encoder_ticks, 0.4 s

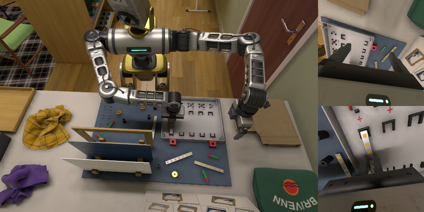R joints 81 -15 -92 72 -98 88 -89, 361 162 832, 0 0 -100, 6 100 0, 14. L joints 127 63 -123 83 -74 93 -74, 459 419 993, 0 0 -100, 100 0 0, 110. Torso joints 346. Base. Camera 807 95 1726, -52 0 -86, 0 100 0
2973,1873,999,2864,932,3044,1035,14,3493,2760,650,2988,1206,3106,1204,110,346,0,0,2048

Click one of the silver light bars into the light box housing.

2953,1872,980,2851,923,3030,1033,0,3489,2756,649,2981,1207,3105,1200,110,345,0,0,2048
